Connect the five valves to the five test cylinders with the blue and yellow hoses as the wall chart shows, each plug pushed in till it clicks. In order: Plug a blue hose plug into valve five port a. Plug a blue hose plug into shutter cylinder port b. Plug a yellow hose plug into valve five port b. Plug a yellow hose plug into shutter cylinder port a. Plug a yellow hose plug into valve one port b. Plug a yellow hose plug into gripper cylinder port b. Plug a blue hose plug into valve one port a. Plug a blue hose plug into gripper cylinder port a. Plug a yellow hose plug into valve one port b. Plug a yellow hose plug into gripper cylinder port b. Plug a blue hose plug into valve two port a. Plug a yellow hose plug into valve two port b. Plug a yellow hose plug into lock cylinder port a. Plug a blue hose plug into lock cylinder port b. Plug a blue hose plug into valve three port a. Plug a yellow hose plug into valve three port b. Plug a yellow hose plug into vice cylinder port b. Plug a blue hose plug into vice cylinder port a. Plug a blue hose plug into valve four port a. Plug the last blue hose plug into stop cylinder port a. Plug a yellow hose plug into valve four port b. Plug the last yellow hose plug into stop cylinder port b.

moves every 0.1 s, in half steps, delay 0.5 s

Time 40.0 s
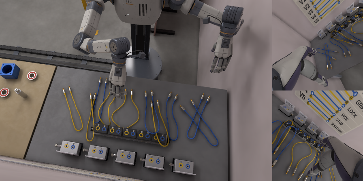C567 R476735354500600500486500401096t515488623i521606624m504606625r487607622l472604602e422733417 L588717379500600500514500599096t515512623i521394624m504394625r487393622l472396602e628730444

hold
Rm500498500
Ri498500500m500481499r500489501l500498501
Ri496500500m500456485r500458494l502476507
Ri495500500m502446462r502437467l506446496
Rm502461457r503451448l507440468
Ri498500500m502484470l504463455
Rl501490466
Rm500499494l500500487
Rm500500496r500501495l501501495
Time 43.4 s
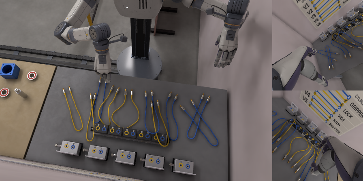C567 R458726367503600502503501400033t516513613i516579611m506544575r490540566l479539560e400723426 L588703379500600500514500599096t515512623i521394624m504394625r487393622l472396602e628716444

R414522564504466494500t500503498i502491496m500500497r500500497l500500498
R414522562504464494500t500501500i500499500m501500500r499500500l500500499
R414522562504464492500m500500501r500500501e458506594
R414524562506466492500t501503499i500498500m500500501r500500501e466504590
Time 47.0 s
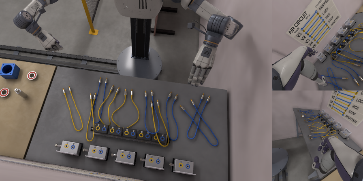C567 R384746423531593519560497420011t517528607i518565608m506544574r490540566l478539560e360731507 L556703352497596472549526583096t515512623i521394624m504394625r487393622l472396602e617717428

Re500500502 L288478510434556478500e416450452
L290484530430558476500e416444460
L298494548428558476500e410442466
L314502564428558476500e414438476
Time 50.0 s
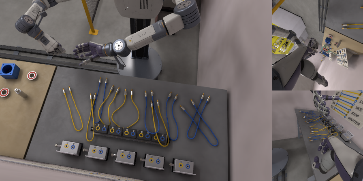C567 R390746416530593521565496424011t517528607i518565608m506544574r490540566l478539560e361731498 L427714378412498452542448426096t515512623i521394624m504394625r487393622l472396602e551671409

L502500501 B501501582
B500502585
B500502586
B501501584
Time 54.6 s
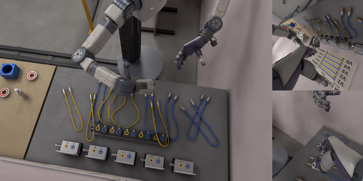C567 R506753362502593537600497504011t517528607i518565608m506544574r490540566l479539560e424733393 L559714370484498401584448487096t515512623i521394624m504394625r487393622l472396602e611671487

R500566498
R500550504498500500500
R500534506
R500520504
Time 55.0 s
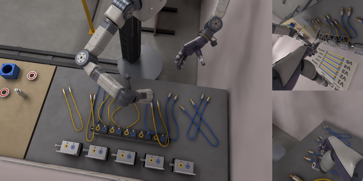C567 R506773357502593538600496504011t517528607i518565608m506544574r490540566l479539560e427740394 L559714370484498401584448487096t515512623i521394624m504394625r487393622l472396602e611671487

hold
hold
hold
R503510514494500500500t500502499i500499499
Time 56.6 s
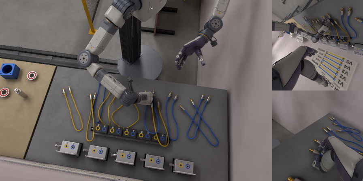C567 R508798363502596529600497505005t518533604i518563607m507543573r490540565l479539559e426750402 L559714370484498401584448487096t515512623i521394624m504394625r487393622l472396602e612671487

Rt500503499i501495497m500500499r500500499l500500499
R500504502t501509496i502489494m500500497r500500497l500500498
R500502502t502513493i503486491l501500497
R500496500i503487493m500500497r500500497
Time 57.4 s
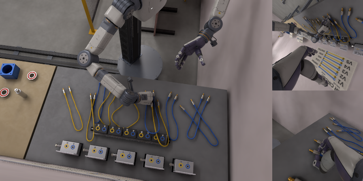C567 R508798363502596529600497505001t517535605i518558607m507543572r490540564l479539558e426750402 L559714370484498401584448487096t515512623i521394624m504394625r487393622l472396602e612671487

Rt501506497m500500497l500500498
Rm500500497r500501498l500501498
hold
R500496500t501508496i501493496m500501498r499501499l500501499
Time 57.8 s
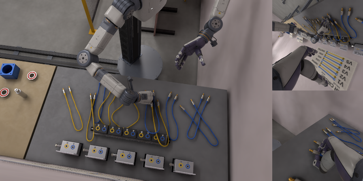C567 R508795364502596529600497505001t518535605i518558608m507544568r490540560l479540554e425749401 L559714370484498401584448487096t515512623i521394624m504394625r487393622l472396602e612671487

R500478498496500500500t501509495i502491495l500501499
R498458498490500499500t501510495r500501499
R494442496478500500500i502490495m500501500r500501499
R488438497466500500500r500501499
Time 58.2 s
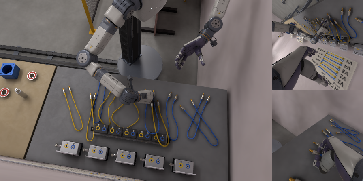C567 R508793364502596529600497505001t518534606i518558608m507544564r490541557l479540552e425748401 L559714370484498401584448487096t515512623i521394624m504394625r487393622l472396602e611671487

R483440493462502499500
R481448489460502499500t502513494i502488494
R479456483460502499500t502515492i502486492
R477464482460500499500t502517491i503484491
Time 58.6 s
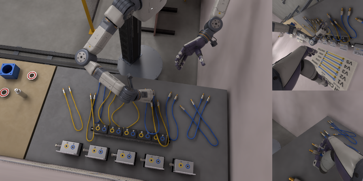C567 R508788363502597524600496505001t517535605i519558608m507545563r490542556l478541551e423746401 L559714370484498401584448487096t515512623i521394624m504394625r487393622l472396602e611671487

R474470480460500499500t503519489i503482488
R472474478460500499500t503515492i501486491m500500499r500501499l500501500
R470478478460502499500t503511494i501489494
R470482476460502501500t503510495i502491495
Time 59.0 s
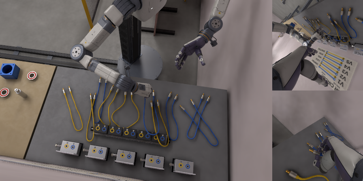C567 R505777361503600501600497505001t517535605i519557608m507545563r490543556l478541551e417743406 L559714370484498401584448487096t515512623i521394624m504394625r487393622l472396602e612671487

R470486476460500501500
R470490474460500499500m500500501
R468492474460502499500
R466494472460502499500
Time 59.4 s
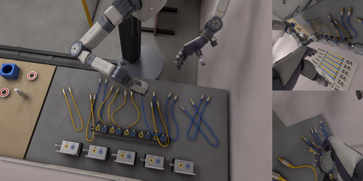C567 R499770355504595469600498505001t517535605i518557608m507545562r490543555l478542551e414747413 L559714370484498401584448487096t515512623i521394624m504394625r487393622l472396602e612671487

R466496470460502499500
R464498469460500499500
R463498467458500499500
R459500465458502499500
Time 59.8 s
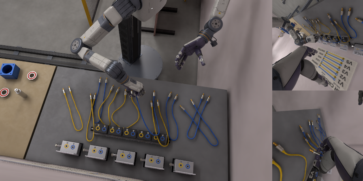C567 R493767349504583444600499505001t518535606i519557608m507545562r490543555l478542551e412753423 L559714370484498401584448487096t515512623i521394624m504394625r487393622l472396602e612671487

R455500459460502499500
R450500453462500499500
R435500439474502500500
R425498427
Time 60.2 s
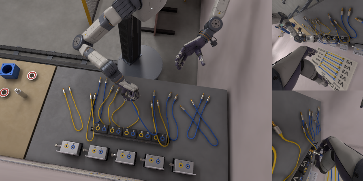C567 R486765342504563423600499504001t518535606i519557608m507545563r490543555l478542551e413759434 L559714370484498401584448487096t515512623i521394624m504394625r487393622l472396602e612671487

R420496418496500500500
R420498420
R427498427
R435500437
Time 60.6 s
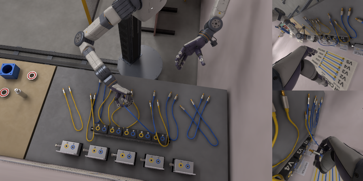C567 R476764332504540408600500504001t518535606i519557608m507545563r490543555l478542551e413762443 L559714370484498401584448487096t515512623i521394624m504394625r487393622l472396602e611671487

R448506448t502512494i501489494r500500501
R457512457t502511495i501490495
R472520472i502491495
R485524485
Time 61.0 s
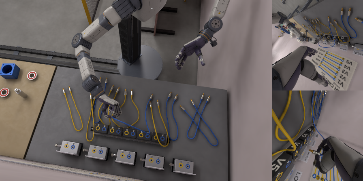C567 R460764316503537407600500504001t518535605i519557608m507545563r490543555l478542551e411758436 L559714370484498401584448487096t515512623i521394624m504394625r487393622l472396602e612671487

R496518496
hold
hold
hold
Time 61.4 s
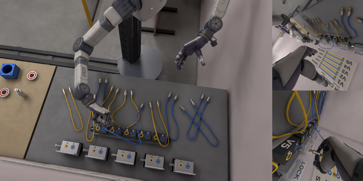C567 R449765306503537407600500504001t518535606i518557608m507545563r490543556l478542551e414758428 L559714370484498401584448487096t515512623i521394624m504394625r487393622l472396602e612671487

hold
R503508492
R505518486500502498500
R505518488
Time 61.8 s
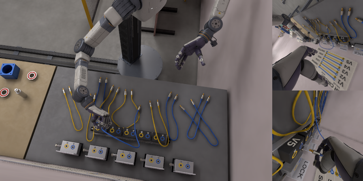C567 R448768305503537407600500503001t518535606i519558608m507545563r490543556l478542551e415759426 L559714370484498401584448487096t515512623i521394624m504394625r487393622l472396602e611671487

R502514498
R498510502
R498510504
R498510502
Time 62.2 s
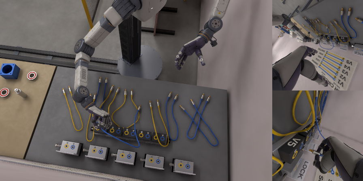C567 R449769304503537407600500503001t518535606i519558608m507545563r490543556l478542551e416759426 L559714370484498401584448487096t515512623i521394624m504394625r487393622l472396602e611671487

R500512502
R500512502
R498510504e496498504
R498510504
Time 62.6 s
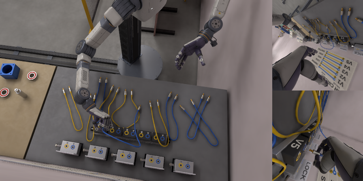C567 R449772303503537407600499502001t518535606i519558608m507545563r490543556l478542551e417760425 L559714370484498401584448487096t515512623i521394624m504394625r487393622l472396602e611671487

R498510504
R500510502
R500510504
R499508508
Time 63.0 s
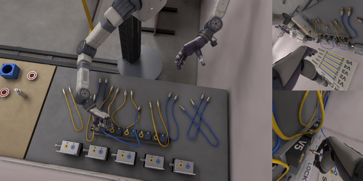C567 R449774303503537407600499502001t518535606i519558608m507545563r490543556l478542551e418761426 L559714370484498401584448487096t515512623i521394624m504394625r487393622l472396602e611671487

R495506512
R495510512i502490495
R496514506502500500500t502512494i502487493
R496518502t503514492i503485491
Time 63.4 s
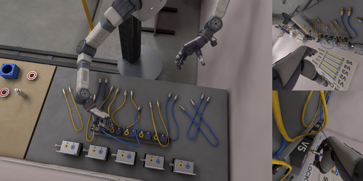C567 R449776304503537407600499502001t518535606i519558608m507545563r490543556l478542551e418762427 L559714370484498401584448487096t515512623i521394624m504394625r487393622l472396602e612671487

R494518500t503516491i503484489
R494520500t503518489i504482488
R494522500t504519488i505480486
R494526498
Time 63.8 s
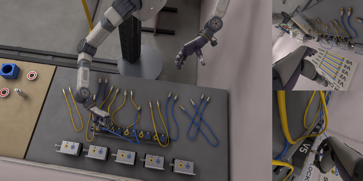C567 R448777306503537407600499503001t518536605i519558609m507545563r490543556l478542551e418763429 L559714371484498401584448487096t515512623i521394624m504394625r487393622l472396602e612671487

R494530498t504519489
R494530500
R494530500
R494530500t503518489
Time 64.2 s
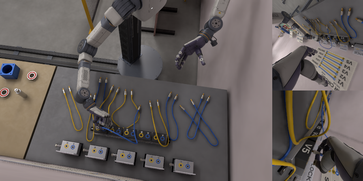C567 R448779306503537407600499503000t517536605i518558608m507545563r490543556l478542551e419763429 L559714371484498401584448487096t515512623i521394624m504394625r487393622l472396602e612671487

R492528501
hold
hold
hold
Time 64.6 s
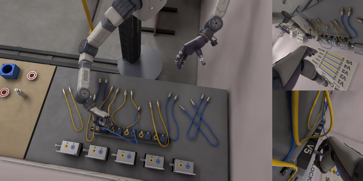C567 R448780306503537407600499503000t517537605i518558608m507545563r490543556l478542551e420764429 L560714371484498401584448488096t515512623i521394624m504394625r487393622l472396602e612671487

R496512500t505516491i504480487
R500502500t504512494i503485491
R500500500t501504498i501494497
R498502500t499499500i499501500
Rt499497500i499503500
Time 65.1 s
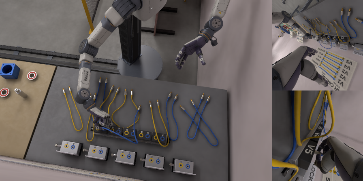C567 R448781306503537407600499502000t515537604i518559608m507545563r490543556l478542551e420765429 L560714371484498401584448488096t515512623i521394624m504394625r487393622l472396602e612671487

Rt499495500i499504499
Rt501493502i500505498m500499505r500498503l501498503
Rt502496502m500498507r500499503l501497504
Ri500501500m500498508r500498506l500499503
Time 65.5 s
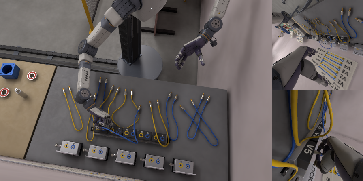C567 R448780306503538408600499502001t515536604i518560609m507545563r490543556l478542551e419764429 L559714370484498401584448487096t515512623i521394624m504394625r487393622l472396602e611671487

R500498502t501494500i499506500m500500506r500499503l501498503
R499492516t499485505i497516506l501498503
R498484534t499482513i498524517m500500502r500500502l501498503
R500470556t499476517i499524516l500500502
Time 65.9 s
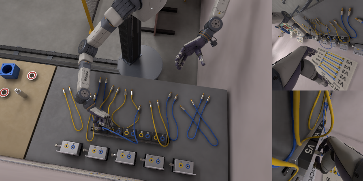C567 R447781306503538408600499502010t515530606i518565608m507544566r490542558l478541552e419764429 L559714370484498401584448487096t515512623i521394624m504394625r487393622l472396602e611671487

R501456568t501482512r500500502e468486562
R505440574t501488504r500500502l500501501e463478565
R515428573t499496500e464470559
R536426560510502497500r500500502l500500501e460456533
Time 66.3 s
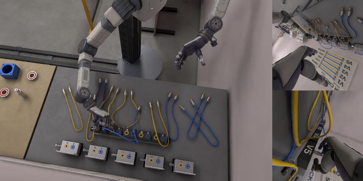C567 R447780308503538407600499503026t516519610i515577613m507544573r490541562l479538557e419764430 L559714370484498401584448487096t515512623i521394624m504394625r487393622l472396602e612671487

R553434542522504496500t499505500i500495500l500500501
R566452525532506494500t501509497i500489493e468448470
R567470517536508493500t501512489i500489491e491474455
R565480513540510493500t501513483i501488483e500482444
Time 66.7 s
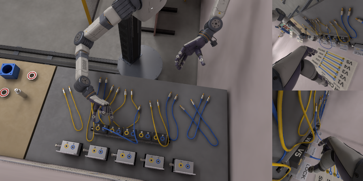C567 R448770322502538407600499502057t516498624i515597626m507543574r490541565l479539558e413762442 L559714370484498401584448487096t515512623i521394624m504394625r487393622l472396602e612671487

R561488512540510493500t500510486i501490488e500474440
R557494512540508493500t500512492i501490493e498466438
R555500510539508491500t501510497i501490498e500466440
R555504510539508491500t501510499i500494499
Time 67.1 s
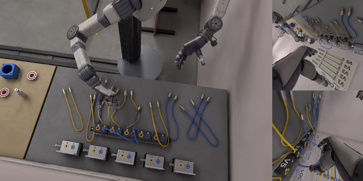C567 R459758331501552415600497499045t516505623i515587622m507543574r490541566l479539560e405751444 L559714370484498401584448487096t515512623i521394624m504394625r487393622l472396602e611671487

R553508508538510493500i501495500
R551514508538508493500t499496500i500498500
R547520507538508493500t500500499i501493498m500500498r500500498l500501498
R545528507540508493500t501500500i500498500m499500501r500499500l501500500
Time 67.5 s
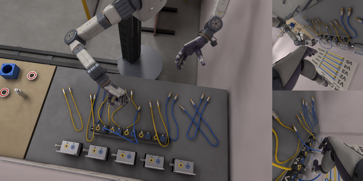C567 R471757334498573432599494491023t516520607i516573608m507543574r490541566l479539560e405746432 L559714370484498401584448487096t515512623i521394624m504394625r487393622l472396602e612671487

R538536505538510493500t501503500l500500501
R536544503538510493500t500502500i500499500m500500501l500500501
R532552502538508493500t500502500i500501500
R528560500538508493500e517468459
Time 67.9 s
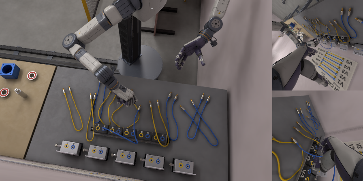C567 R482760336499589454598492483015t517525606i517567608m507543574r490541566l479539559e406740420 L559714370484498401584448487096t515512623i521394624m504394625r487393622l472396602e611671487

R524566500536508493500
R516566501530506494500
R510558501520504495500
R506546502510504497500
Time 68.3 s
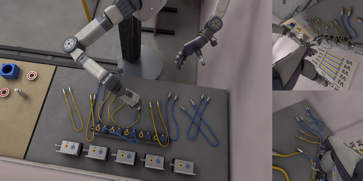C567 R490768338501598480596494474011t517528606i518564607m506543574r490540566l479539560e409734411 L559714370484498401584448487096t515512623i521394624m504394625r487393622l472396602e611671487

R504532502
R500518502500500500500
hold
hold
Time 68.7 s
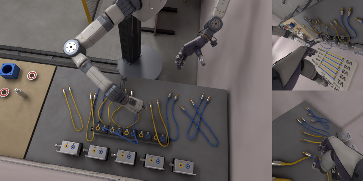C567 R494781339505600503595497469011t517529606i518566607m506543574r490540566l479539560e413728403 L559714370484498401584448487096t515512623i521394624m504394625r487393622l472396602e611671487

hold
R506514500t500499500e502488494
R508530497498502500500e505488490
R508540497
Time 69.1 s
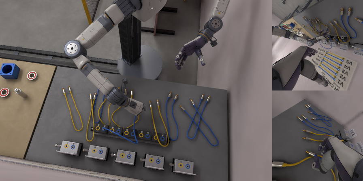C567 R495787340505600506594497467011t517529606i518566607m506543574r490540566l479539560e414728401 L559714370484498401584448487096t515512623i521394624m504394625r487393622l472396602e611671487

R506540500498502500500
R504530502
R502522502
hold
hold
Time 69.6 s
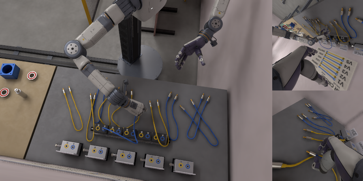C567 R496791340505600505594497467011t517528606i518566607m506543574r490540566l479539560e414727400 L559714370484498401584448487096t515512623i521394624m504394625r487393622l472396602e611671487

R500500500
Rt500505500i500495500
hold
hold
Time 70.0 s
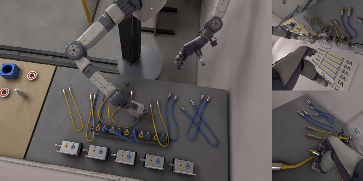C567 R497797340505600505594497466011t517528606i518566607m506543574r490540566l479539560e415727399 L559714370484498401584448487096t515512623i521394624m504394625r487393622l472396602e612671487

Rt500502500i500495500
Rt500502500
Rt500502500i500498500
Rt500502499i500497499
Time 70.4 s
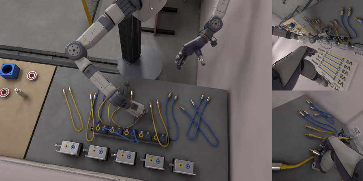C567 R497797340505600505594496466008t517530606i518563608m506543574r490540566l479539560e416727399 L559714370484498401584448487096t515512623i521394624m504394625r487393622l472396602e611671487

Rt501508496i502491495m500500498r500501498l500500498
Rt502514493i503486492m500500497r500500497l501500497
R500498500t502515492i503485492m500500497r500500497
R500492500m500500497r500500497l501501497
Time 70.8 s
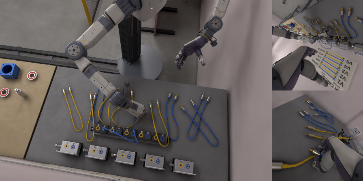C567 R497797340505600505594496466003t517532607i518559608m506543574r490540566l479539560e415727399 L559714370484498401584448487096t515512623i521394624m504394625r487393622l472396602e611671487

R500488500m500500497r500500497
R500482500m500500497r500500497l500500498
R500478500t502514493m500500497r500500497l500500498
R500480500
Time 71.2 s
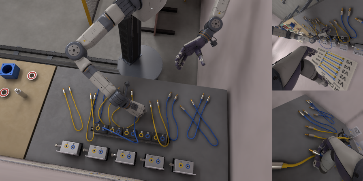C567 R497797340505600505594497466001t517534606i519557607m507543571r490540564l479539557e415727399 L559714370484498401584448487096t515512623i521394624m504394625r487393622l472396602e612671487

R500488500i503486491m500500497r500501497l500501498
hold
hold
Rm500501499r499501499l500501499
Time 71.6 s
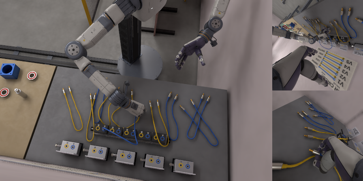C567 R497794340505600505594496466000t518535605i519557608m507543568r491540560l479540554e415727399 L559714370484498401584448487096t515512623i521394624m504394625r487393622l472396602e612671487

Re502522506
Re505556518
Rm500501499r500502499e514582525
Re522588526
Re530588526
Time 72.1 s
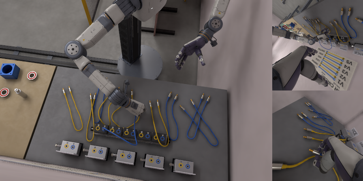C567 R497792340505600505594496466000t518535605i518557608m507543564r491541557l479541552e415727400 L559714370484498401584448487096t515512623i521394624m504394625r487393622l472396602e612671487

Re538586525
Re546584525
Re554578520
Re562578520
